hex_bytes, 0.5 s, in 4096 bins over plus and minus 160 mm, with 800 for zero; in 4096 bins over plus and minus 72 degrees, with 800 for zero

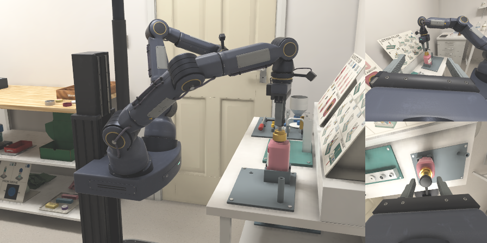R 306 307 1171, 0 100 0, -38 0 -92, 56. L 212 164 1596, 18 7 -98, -96 22 -16, 110. Base. Camera 519, 0 26 97, 100 2 0

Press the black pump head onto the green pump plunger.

4FC8C35648008008007E98028037FF800800800000800800800
